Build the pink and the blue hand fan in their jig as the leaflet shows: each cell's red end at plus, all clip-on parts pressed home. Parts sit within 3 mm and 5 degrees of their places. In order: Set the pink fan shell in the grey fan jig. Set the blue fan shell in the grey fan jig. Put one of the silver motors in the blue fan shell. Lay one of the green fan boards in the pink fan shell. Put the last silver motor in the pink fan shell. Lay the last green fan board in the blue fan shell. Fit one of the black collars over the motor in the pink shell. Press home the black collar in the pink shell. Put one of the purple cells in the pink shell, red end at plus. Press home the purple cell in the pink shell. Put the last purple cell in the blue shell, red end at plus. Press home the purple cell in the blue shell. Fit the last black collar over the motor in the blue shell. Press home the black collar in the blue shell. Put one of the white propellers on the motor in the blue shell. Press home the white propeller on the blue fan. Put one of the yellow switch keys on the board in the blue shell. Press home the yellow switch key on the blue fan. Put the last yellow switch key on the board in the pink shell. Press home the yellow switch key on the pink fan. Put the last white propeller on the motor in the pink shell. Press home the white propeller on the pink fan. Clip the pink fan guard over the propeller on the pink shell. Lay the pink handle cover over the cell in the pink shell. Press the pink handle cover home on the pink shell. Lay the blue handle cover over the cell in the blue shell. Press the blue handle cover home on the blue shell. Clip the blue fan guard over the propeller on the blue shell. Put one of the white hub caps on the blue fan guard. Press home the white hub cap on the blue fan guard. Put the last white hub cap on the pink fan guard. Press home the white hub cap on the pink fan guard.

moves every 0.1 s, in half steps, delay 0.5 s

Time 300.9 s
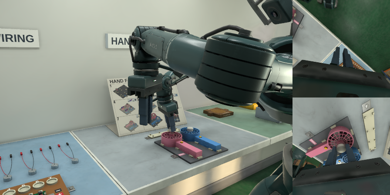C512 R531589487523597508467500595028e574515528 L502551395500600500456500410012e531508327

R500506500
hold
hold
R500504500500500500510
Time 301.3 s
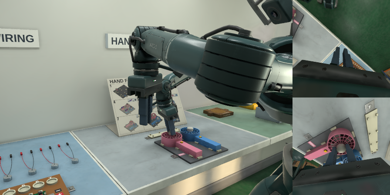C512 R531593486524597508467500595028e574517528 L502551395500600500456500410012e531508327

R500502500500500500509
hold
hold
R500494500
R500484500
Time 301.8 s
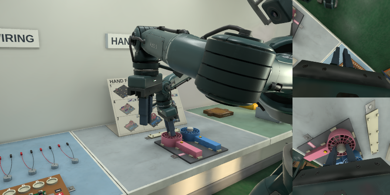C512 R531594486524597508467500595029e573518527 L502551395500600500456500410012e531508327

R502480502497500508500
R502486502492500525500
R504492502490500531500
R504494500490500529500
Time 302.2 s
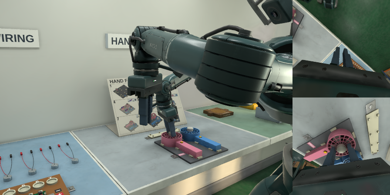C512 R531594486524597509467500595037e573518527 L502551395500600500456500410012e531508327

R502496498493500519500
R500498500497500508500
R500500500
hold
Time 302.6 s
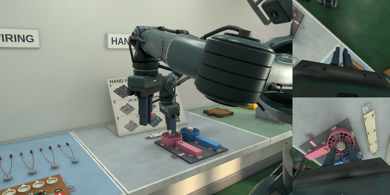C512 R531591487513599505467500595037e577516532 L502551395500600500456500410012e531508327

hold
hold
R500500500500500500473
hold
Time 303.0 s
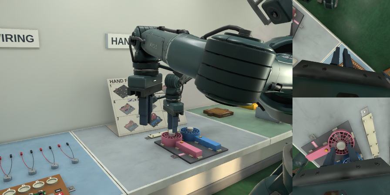C512 R532590486501600500467500595037e582515538 L502551395500600500456500410012e531508327

hold
hold
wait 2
R500502500
R500506500
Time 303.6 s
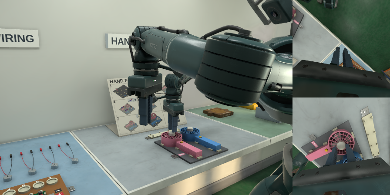C512 R532590486501600500467500594023e582515538 L502551395500600500456500410012e531508327

R500510500
R500516500
R500520500
R500520500
R500526500
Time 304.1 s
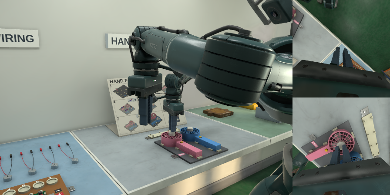C512 R532590486501600500467500595010e582515538 L502551395500600500456500410012e531508327

R500532500
R500534500
R500536500
hold
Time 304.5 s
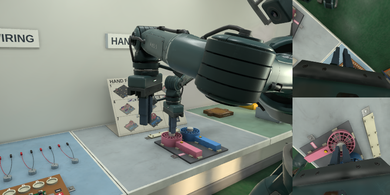C512 R532592486501600500467500595010e582516538 L502551395500600500456500410012e531508327

hold
R500510500
R500490500
R500486500
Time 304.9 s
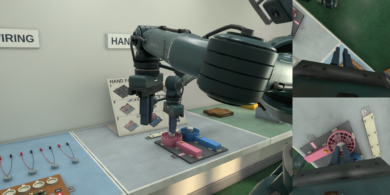C512 R532592486501600501467500595010e582516538 L502551395500600500456500410012e531507327

R500488500
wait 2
R500478502500500500540
R504454504500500500540
R513430513500500500540
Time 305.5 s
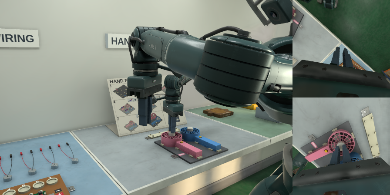C512 R532591486502600500467500594010e582515538 L502551395500600500456500410012e531508327

R522418526500500500540
R537418545500500500540e553452536
R553432560500500500540
R562452574
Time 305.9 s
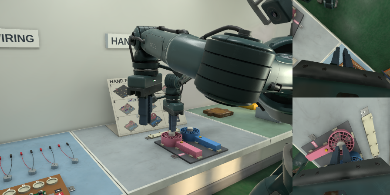C512 R532589487502600500467500595013e582514538 L502551395500600500456500410012e531508327

R566468581
R564482578
R557492570
R546498557
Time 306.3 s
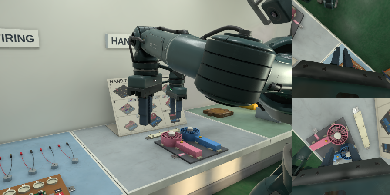C512 R535574491501600500467500595045e590506544 L502551395500600500456500410012e531508327

R537500543
R524500528
R513500517
R505500508
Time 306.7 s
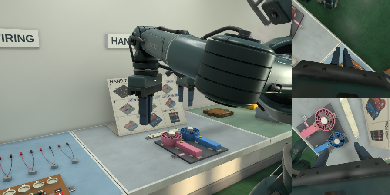C512 R550564509501600500468500595080e609503555 L502551395500600500456500410012e531508327

hold
hold
hold
hold
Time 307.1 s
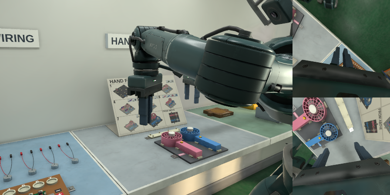C512 R557564518501600500467500595080e621505559 L502551395500600500456500410012e531508327

hold
hold
hold
hold
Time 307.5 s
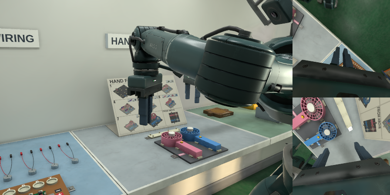C512 R558564520501600500467500595080e622505559 L502551395500600500456500410012e531508327

hold
hold
hold
hold
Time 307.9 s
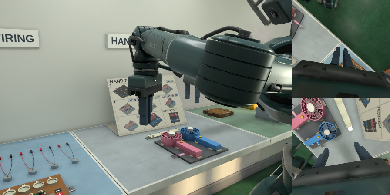C512 R558564520501600500467500595080e622505559 L502551395500600500456500410012e531508327

hold
hold
hold
hold
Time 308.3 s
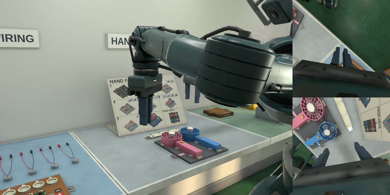C512 R558564520501600500468500595080e622505559 L502551395500600500456500410012e531508327

done
